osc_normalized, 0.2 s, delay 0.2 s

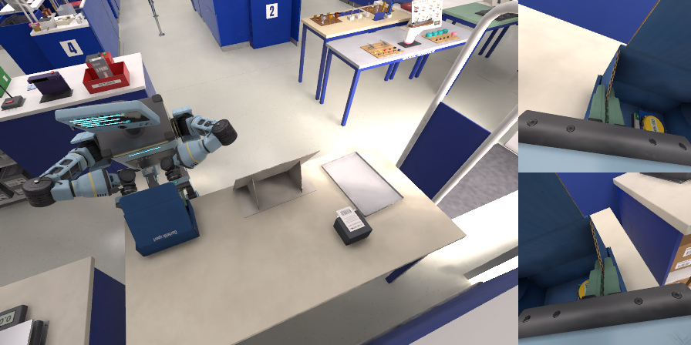R 533 -108 147, 92 -9 -38, -12 -99 -8, 2. L 539 119 147, 92 3 -39, 6 -100 7, 2. Base. Camera 1243 257 1065, -61 21 -76, 38 93 -5

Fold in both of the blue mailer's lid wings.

[-0.010, -0.014, -0.015, -0.036, -0.024, 0.049, 1.00, -0.004, 0.011, -0.008, 0.034, -0.026, -0.050, 1.00, 0.000, 0.000, 0.000]
